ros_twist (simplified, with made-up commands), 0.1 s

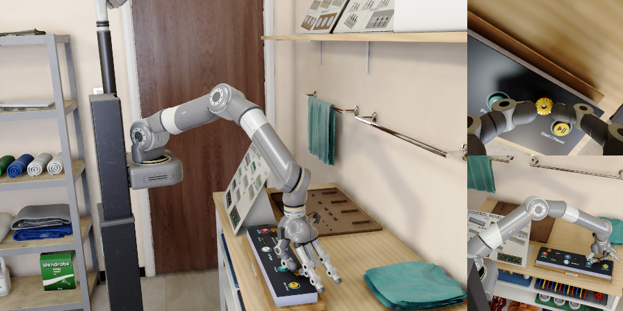R 354 -654 72, 2 -6 -100, 31 -95 7, 15, tips 0 -22 158, 30 120 161, 0 17 160, -30 114 166. Base. Camera -190 -1717 738, 31 92 -26, 94 -33 -4

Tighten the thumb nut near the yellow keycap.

twist: {linear: {x: -0.005, y: 0.000, z: 0.000}, angular: {x: 0.04, y: -0.02, z: -2.04}}
gripper: {position: 0.001}
thumb: {thumb_x: 0.000, thumb_y: 0.000, thumb_z: 0.000}
index: {index_x: 0.000, index_y: 0.000, index_z: 0.000}
middle: {middle_x: 0.000, middle_y: 0.000, middle_z: 0.000}
ring: {ring_x: 0.000, ring_y: 0.000, ring_z: 0.000}
cmd_vel: {linear: {x: 0.000, y: 0.000}, angular: {z: 0.00}}
